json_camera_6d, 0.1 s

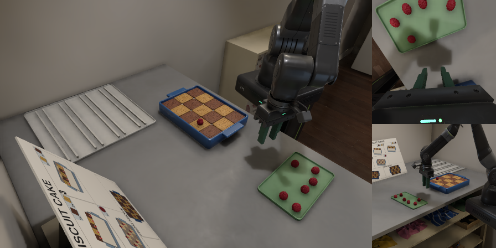R 245 40 739, -5 76 65, -89 26 -37, 34. Base. Camera 1419, 4 -77 -64
{"arm": {"position": [0.245, 0.040, 0.739], "rotation": [0.450, 0.593, -0.668, -0.892, 0.260, -0.370], "gripper": 0.034}, "base": [0.000, 0.000, 0.000]}

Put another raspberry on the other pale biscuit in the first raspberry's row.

{"arm": {"position": [0.296, 0.066, 0.727], "rotation": [0.450, 0.588, -0.672, -0.892, 0.264, -0.367], "gripper": 0.034}, "base": [0.000, 0.000, 0.000]}
